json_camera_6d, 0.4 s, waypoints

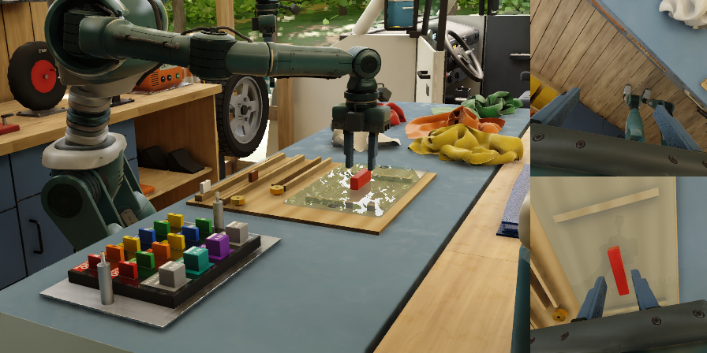R 199 -28 1346, 3 96 29, 88 12 -47, 38. L 10 -353 1894, 3 96 29, -3 29 -96, 110. Base. Camera 435, -3 -96 -29
{"right": {"position": [0.199, -0.028, 1.346], "rotation": [0.481, -0.266, 0.835, 0.876, 0.115, -0.468], "gripper": 0.038}, "left": {"position": [0.010, -0.353, 1.894], "rotation": [0.999, -0.023, -0.039, -0.031, 0.286, -0.958], "gripper": 0.110}, "base": [0.000, 0.000, 0.000]}

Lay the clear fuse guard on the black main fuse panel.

{"right": {"position": [0.201, 0.001, 1.354], "rotation": [0.488, -0.270, 0.830, 0.872, 0.106, -0.478], "gripper": 0.038}, "left": {"position": [0.010, -0.353, 1.894], "rotation": [0.999, -0.023, -0.039, -0.031, 0.286, -0.958], "gripper": 0.110}, "base": [0.000, 0.000, 0.000]}
